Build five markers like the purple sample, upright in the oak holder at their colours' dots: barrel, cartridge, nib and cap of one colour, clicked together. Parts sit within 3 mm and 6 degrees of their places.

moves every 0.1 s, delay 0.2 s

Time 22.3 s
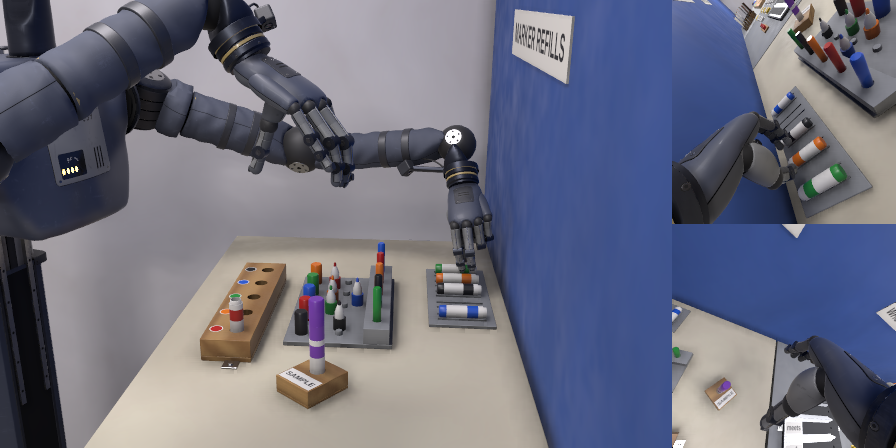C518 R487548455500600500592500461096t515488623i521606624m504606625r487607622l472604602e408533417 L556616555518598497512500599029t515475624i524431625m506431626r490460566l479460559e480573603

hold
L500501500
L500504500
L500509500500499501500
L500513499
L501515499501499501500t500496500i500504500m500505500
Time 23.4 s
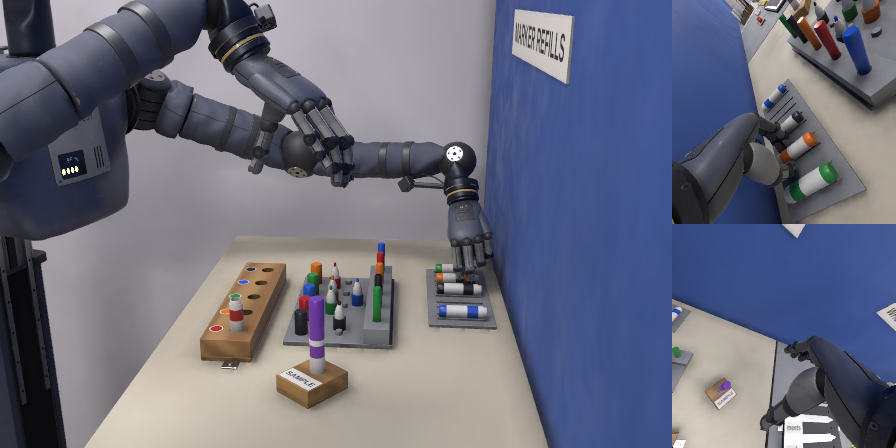C518 R487548455500600500592500461096t515488623i521606624m504606625r487607622l472604602e408533417 L557623555517599499510500599018t515471624i524437625m506438626r490460566l479460559e480575601

Lt501496499i499501500m500502499r500500499
Lt501490498i499502499m500503499r500500497l500500498
Li499501499m500503499
Lt501491498i499503499m500505498r500500497l500500497
Lr500500497
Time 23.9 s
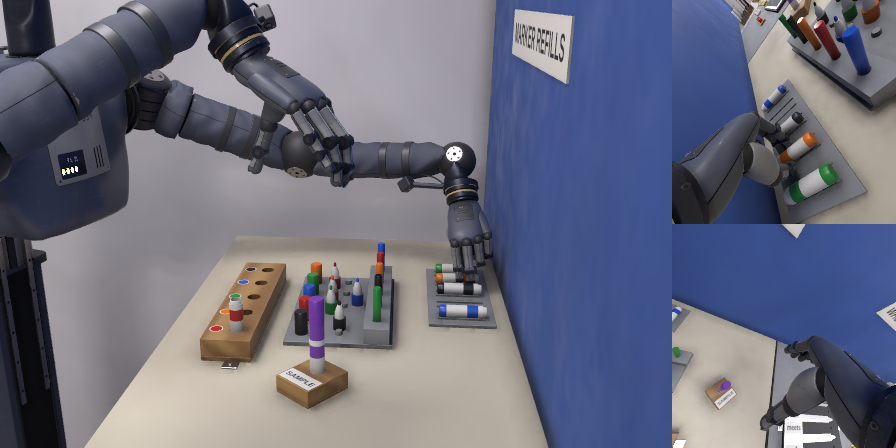C518 R486548455500600500592500461096t515488623i521606624m504606625r487607622l472604602e408533417 L557623555517599499510500599017t515470624i524439626m506439626r490460564l479460558e480575601

Li500504499r500500497l501499498
L500495500t500492498r500500497l501499498
L499489501
L494484505r500499498l500500498
L486483511500501499500
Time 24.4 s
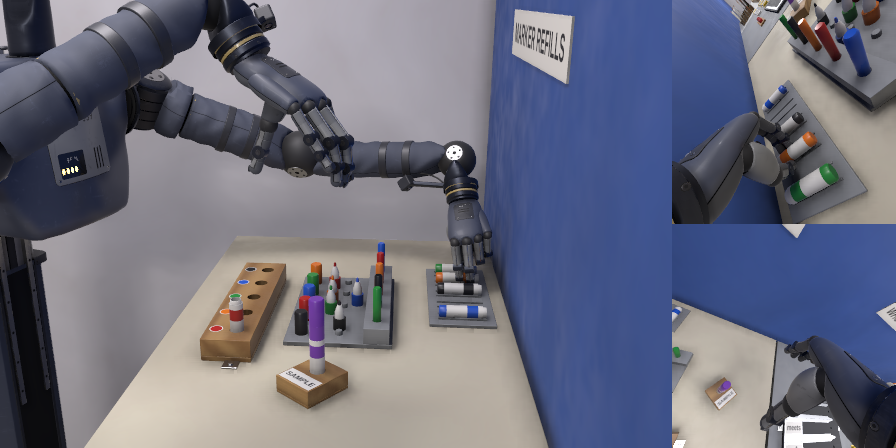C518 R487548455500600500592500461096t515488623i521606624m504606625r487607622l472604602e408533417 L557621555517599499510500599016t515470625i524439626m506439626r490460560l479459554e480575602

L475485520
L464488527499502499500r499499499l500499499
L458492532499502499500
L456496533499502499500e467503554
L459502531500502500500e467497549
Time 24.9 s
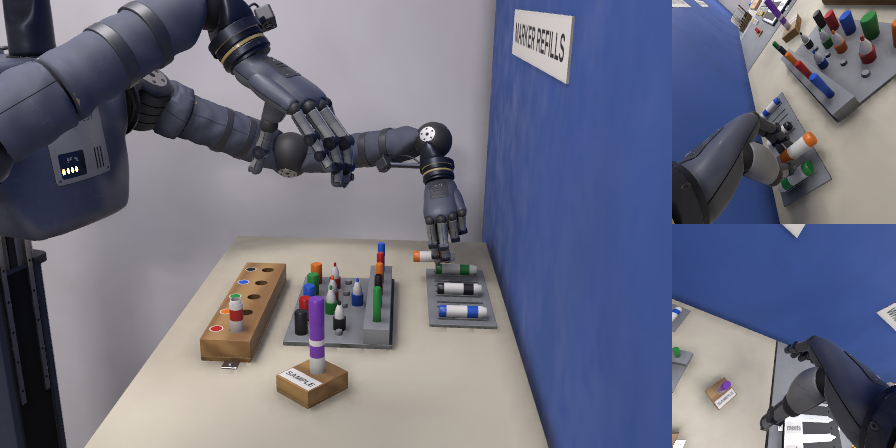C518 R487548455500600500592500461096t515488623i521606624m504606625r487607622l472604602e408533417 L542614567519598498512500599016t515470625i524439626m506439626r490458558l478459552e469580623

L464507527500502500500
L473512520
L481515514500501500500
L490514508
L496511504
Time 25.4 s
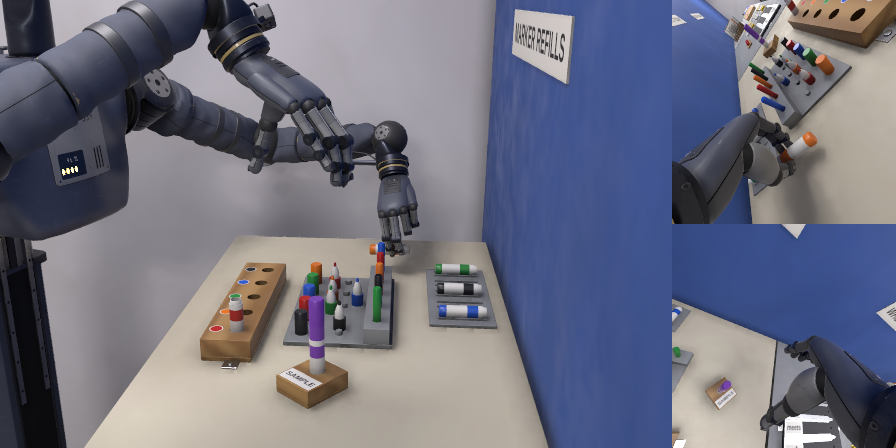C518 R486548455500600500592500461096t515488623i521606624m504606625r487607622l472604602e408533417 L525618579521598497515499599016t515470625i524439626m506439626r490458558l478459552e455578643

L499510501
L500510500
L500509500
L500507500t500494499i499503499m500503499
Lt500498500i500501500m500501500
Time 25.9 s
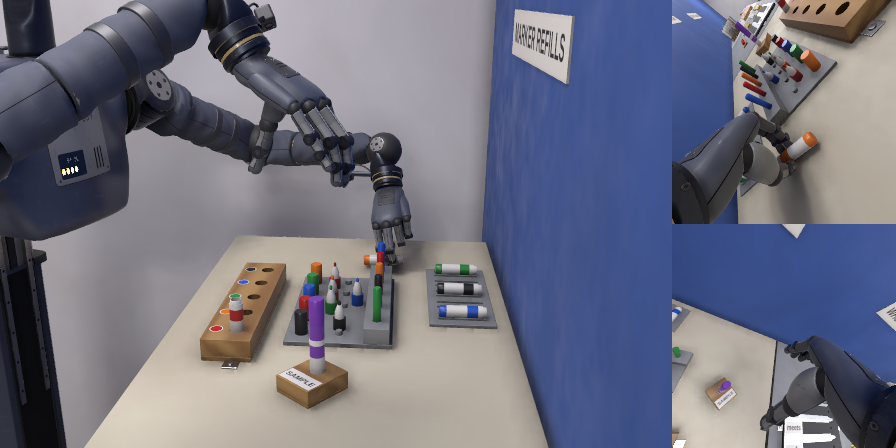C518 R487548455500600500592500461096t515488623i521606624m504606625r487607622l472604602e408533417 L524624580520598497515499599016t515470625i524439626m506439626r490458558l478459552e453580643

Lt500501500i500499500m500499500
L500501500t500502500i500497500m500498500
Lt500503500i500496500m500496500
Lt500504500i500495501m500495500
Li500491500m500494499r500500502l500501502
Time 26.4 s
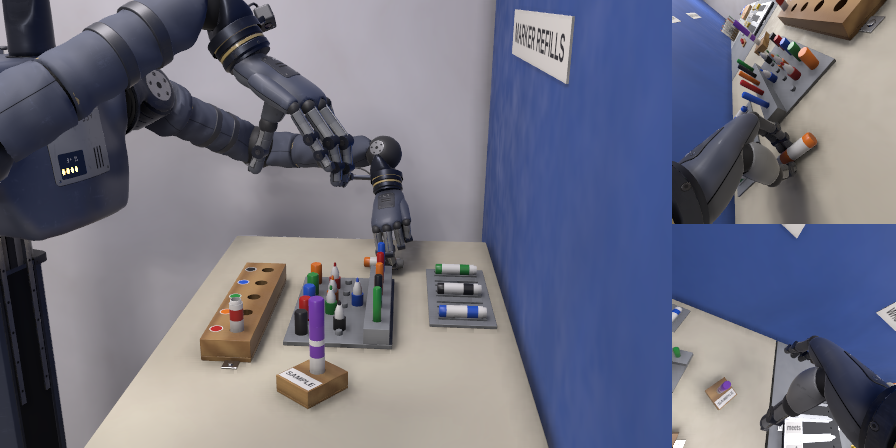C518 R486548455500600500592500461096t515488623i521606624m504606625r487607622l472604602e408533417 L524625580520598497515499599021t515473625i524438625m507437626r490458558l478459552e453580643

Lt500501499i500491500l501503503
Li500492500r501503504l501502504
Lr501503504
Ll500500502
Lr500500502l500500502
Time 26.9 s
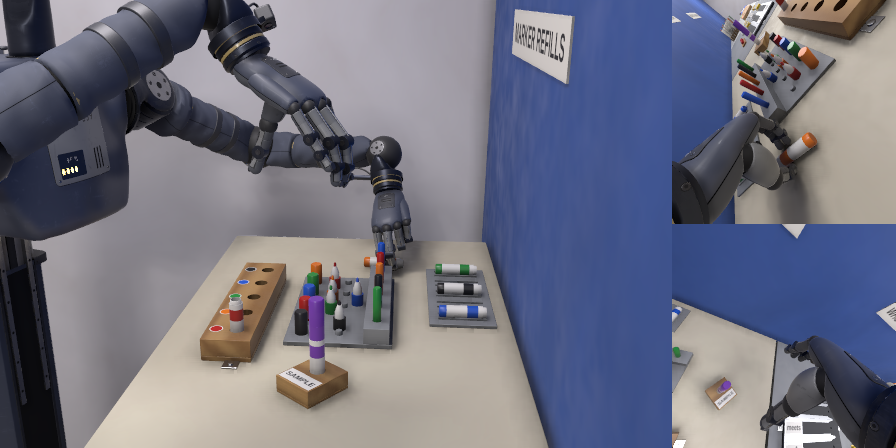C518 R487548455500600500592500461096t515488623i521606624m504606625r487607622l472604602e408533417 L524625580520598497515499599030t515475624i523429625m507431625r491461562l479461556e453580643

hold
L500500500500500502500i501499501l500500502
L501499500500500505500i501500501r499499501
L503499499501500509500
L504499499502500513500i500502500r500499501
L504498499503500515500r500499501
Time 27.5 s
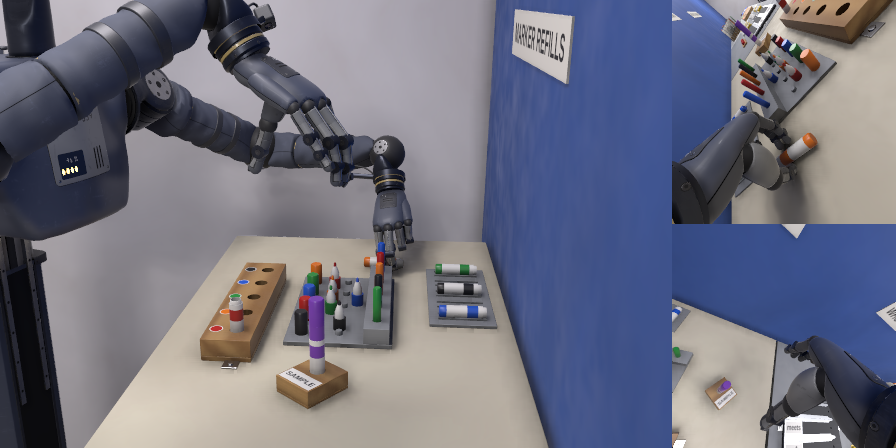C518 R486548455500600500592500461096t515488623i521606624m504606625r487607622l472604602e408533417 L524625580513599498515500599031t515475624i524429626m507431625r490460565l479461559e456581640

L504498499503500516500i499502499
L504498499503500516500
L504498499503500516500i500501500
L503498499502500515500
L503499499502500512500
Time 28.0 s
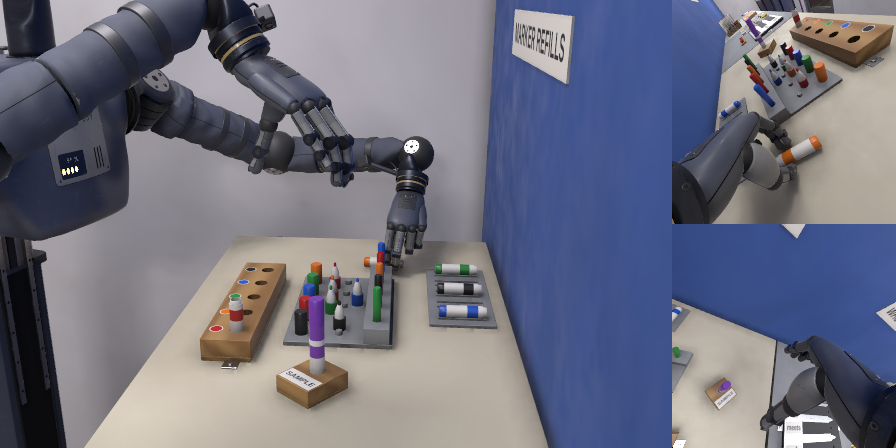C518 R487548455500600500592500461096t515488623i521606624m504606625r487607622l472604602e408533417 L525624580483599503516500599029t515475624i523431625m507431625r490460566l479461559e467580627

L502499500502500508500
L501499500501500505500
L500499500
L499500500500500501500
hold
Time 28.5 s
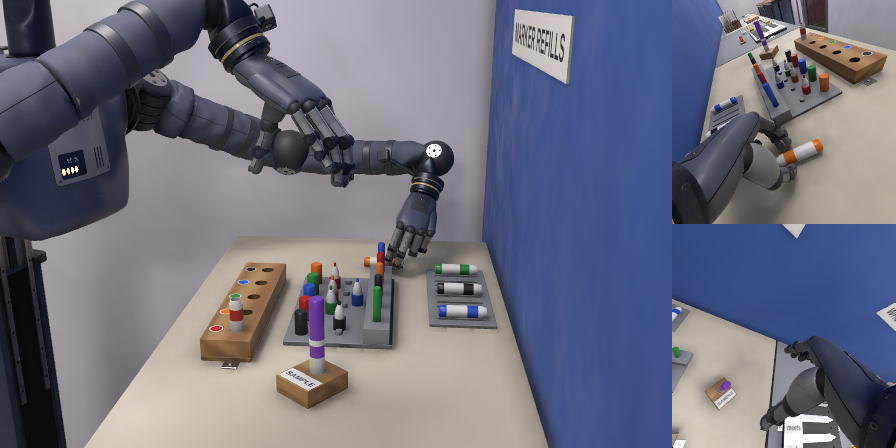C518 R487548455500600500592500461096t515488623i521606624m504606625r487607622l472604602e408533417 L526623580469595505515500599029t515475624i524431626m507431625r490460566l479461559e472578620

hold
L501503501500497500500
L502505502501495501500t500497500i500505500m500504500
L501504502501496501500
Lt500497501i500506500m500505501
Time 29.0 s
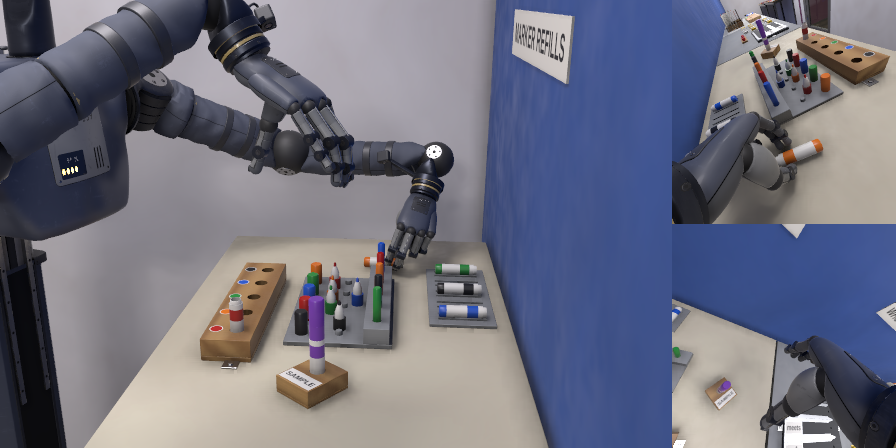C518 R487548455500600500592500461096t515488623i521606624m504606625r487607622l472604602e408533417 L526624581468595504512500599028t515475624i524433626m507431625r490460566l479461559e472578620

Lt500497501i500506500m500504501
Lt500496500i500506500m500505500
L500501501t500494500i500506500m500506500
Lt500499500i500501500m499506500
Lt501494498i499504498m499502499
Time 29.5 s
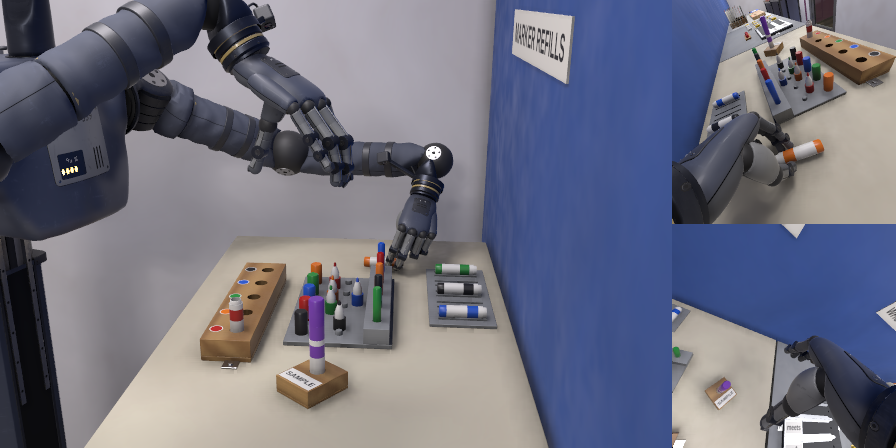C518 R486548455500600500592500461096t515488623i521606624m504606625r487607622l472604602e408533417 L526624580468595504510500599017t515471625i524440626m507438626r490460566l479461559e472578620

Lt501490497i499505498m499502498r500500497l501500498
hold
Lr500500497l501500497
Lm500503499r500500497
Ll500500498
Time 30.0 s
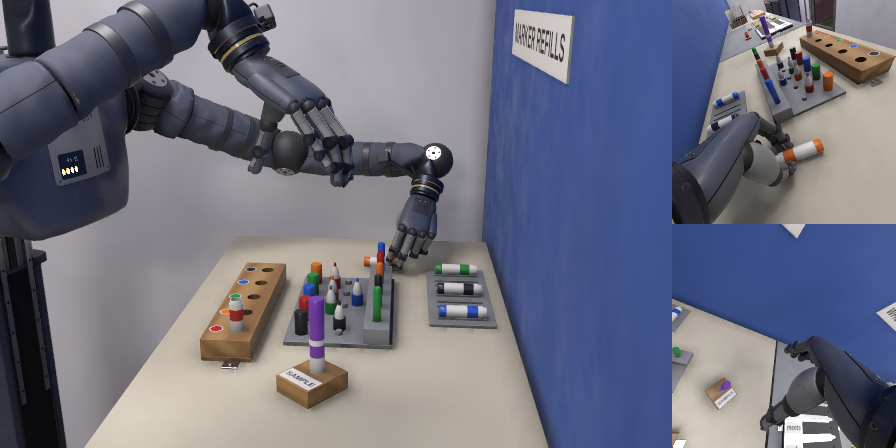C518 R486548455500600500592500461096t515488623i521606624m504606625r487607622l472604602e408533417 L526625581468595504510499599016t515471625i524440626m506438625r490460562l479461556e472578620

Lr500500497l500500498
hold
Lr500499498l500499498
hold
L500500500
L500495500r500499499l500499499
L499489500499500499500
L497480499497502496500
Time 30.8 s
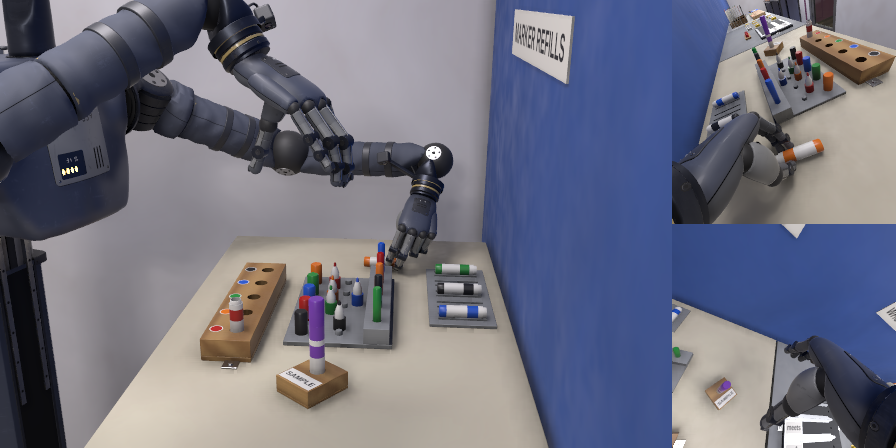C518 R487548455500600500592500461096t515488623i521606624m504606625r487607622l472604602e408533417 L526624581468595504510499599016t515471624i524440626m506438625r490459558l478460553e472578620

L494474496495504492500
L488471490494505488500
L482471484493506485500
L477474480492507485500e481500526
L474479477491507485500
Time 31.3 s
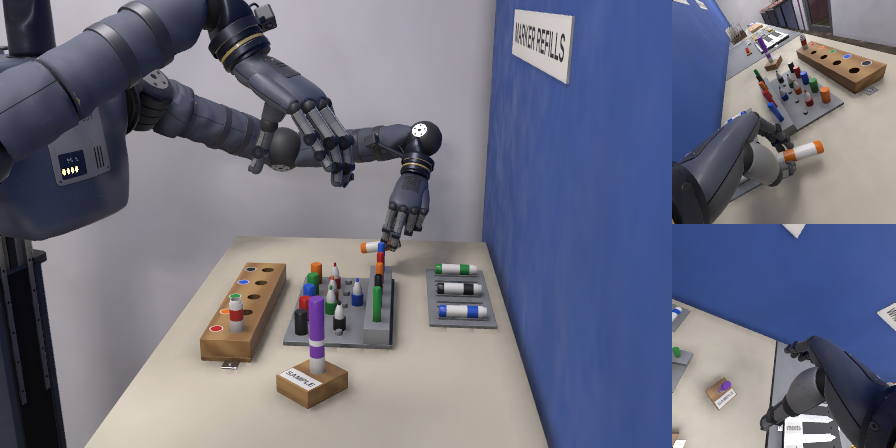C518 R487548455500600500592500461096t515488623i521606624m504606625r487607622l472604602e408533417 L522611576485599497518506598016t515470624i524440626m506438625r490458558l478459552e466578630

L473483474491507485500
L471486473492507485500
L471489473492507485500
L471492473491507485500
L471493473491507485500
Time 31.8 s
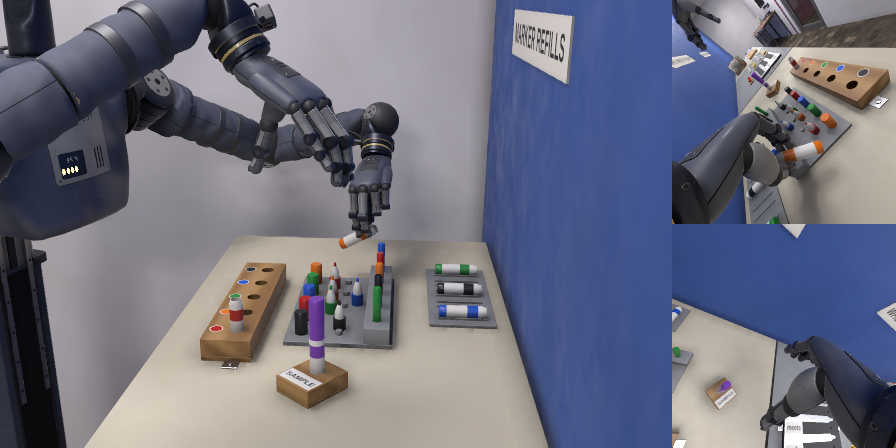C518 R487548455500600500592500461096t515488623i521606624m504606625r487607622l472604602e408533417 L508602562512598482534512593016t515470624i524440626m506438625r490458558l478459552e456579641

L471495473492507485500
L471496472492507485500
L471497472492507485500
L471499472492507485500
L471500472492507485500
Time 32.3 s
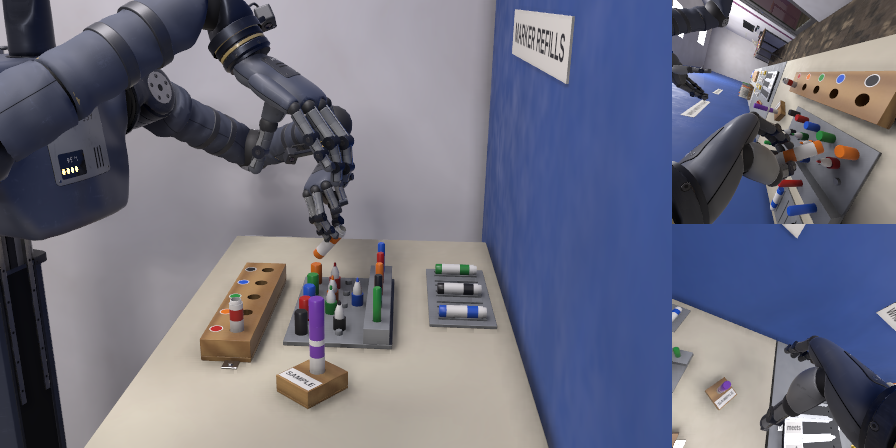C518 R487548455500600500592500461096t515488623i521606624m504606625r487607622l472604602e408533417 L493599547536587465549514586016t515470624i524440626m506438625r490458558l478459552e449583645

L472500472491507485500
L472501472491507485500
L471503472492507485500
L471503472492507485500
L472504472492507485500
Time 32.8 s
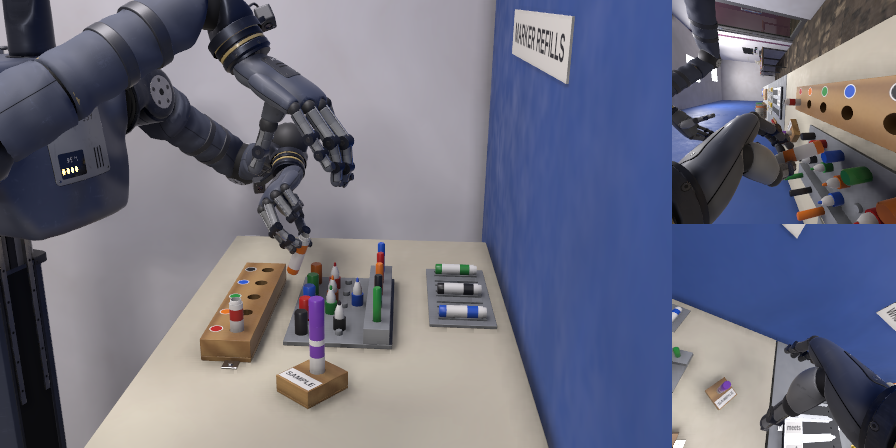C518 R487548455500600500592500461096t515488623i521606624m504606625r487607622l472604602e408533417 L478599531552567448563510577016t515470624i524440626m506438625r490458558l478459552e443592642

L472505473492507485500t500492498i498506498r499499499
L474506475493506486500
L477506478494506488500
L482506481495505491500
L486507485496503494500
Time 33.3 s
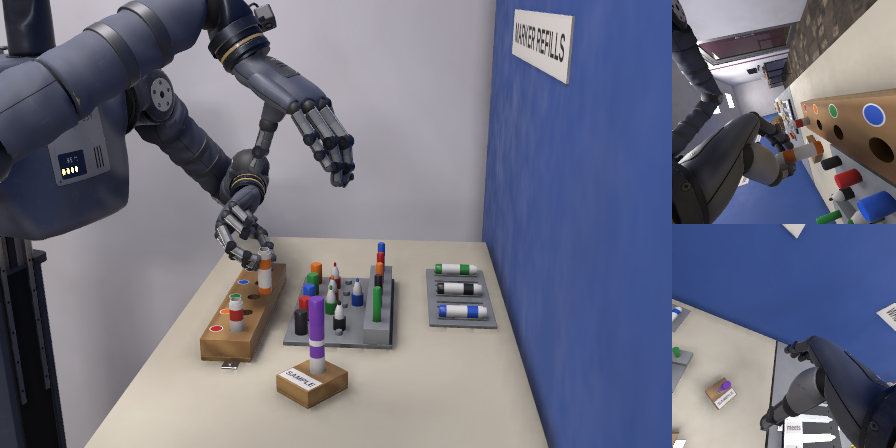C518 R486548455500600500592500461096t515488623i521606624m504606625r487607622l472604602e408533417 L464600516560544433574502567016t514470624i523441626m506438625r490457557l478459552e436603635

L491507490
L494506495
L497504498500501500500
hold
hold
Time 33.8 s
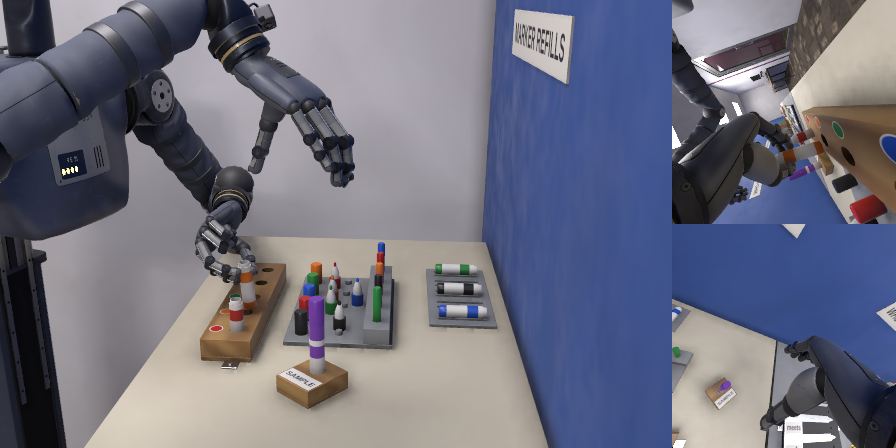C518 R486548455500600500592500461096t515488623i521606624m504606625r487607622l472604602e408533417 L459603511560538430576500565016t514470624i523441626m506438625r490457557l478459552e433607632

hold
L500500500499500502500
L500500501498499504500
L500501501497499505500
L500501501497500505500
L499503501
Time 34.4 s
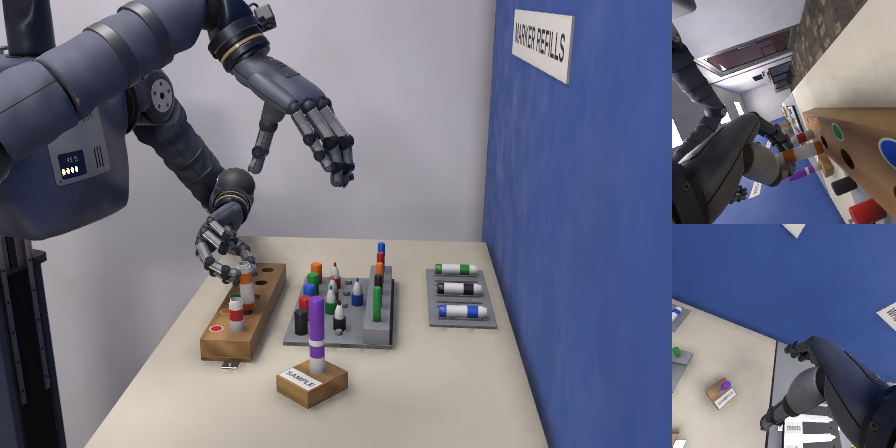C518 R487548455500600500592500461096t515488623i521606624m504606625r487607622l472604602e408533417 L459603511559539429575504565016t514470624i523441626m506438625r490457557l478459552e432606633

L500505500
L500506500500500501500e496502500
L500506500
hold
hold
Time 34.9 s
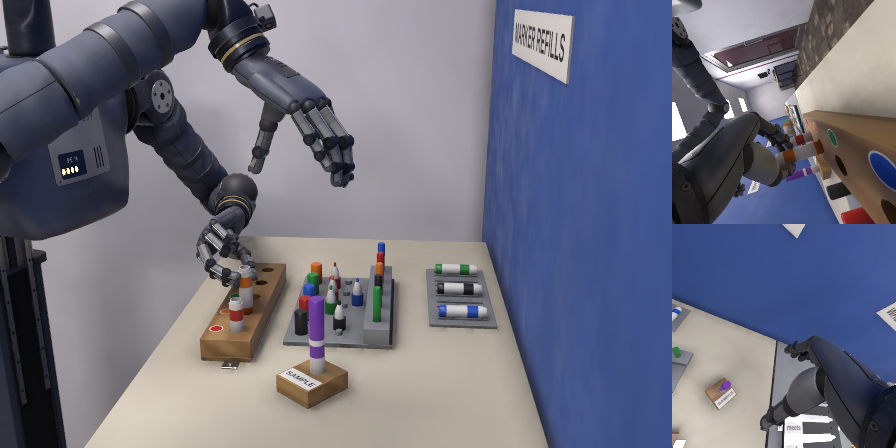C518 R487548455500600500592500461096t515488623i521606624m504606625r487607622l472604602e408533417 L459606511557540428575509565016t514470624i523441626m506438625r490457557l478459552e431606634

hold
L499503500
L499507500
L499511500
L500513500500500499500t501494499i500504499m500502499
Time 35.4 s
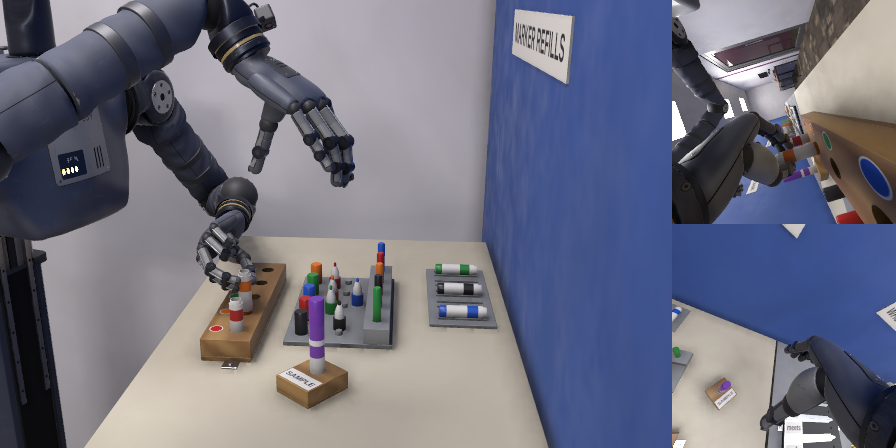C518 R487548455500600500592500461096t515488623i521606624m504606625r487607622l472604602e408533417 L459608511557540428575509565016t514470624i523441626m506438625r490457557l478459552e431606635

L500510500t500498500i500501500m500501500
L499506500t500501500i500499500m500499500
L499503500499500500500t500502500i499498500m500498500
Lt500503500i500497500m500496500
L500500500t500504500i500496500m500495500
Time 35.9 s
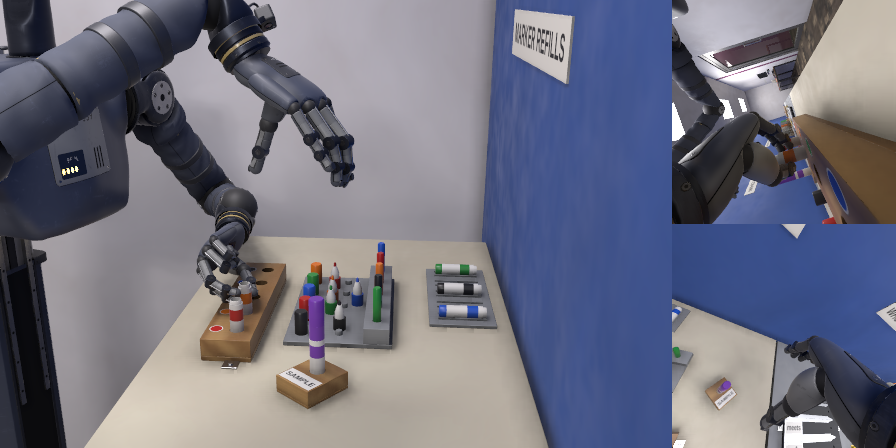C518 R487548455500600500592500461096t515488623i521606624m504606625r487607622l472604602e408533417 L459612511558539428575509565019t514472625i524439626m506437625r490457557l478459552e430606636

Lt501503500i500492500m500495500r500500502l501502502
Lt501501500r501503504l501502503
Li500496500r501503504l501502503
L500499500r500502504l500500505
L500494500l500499503
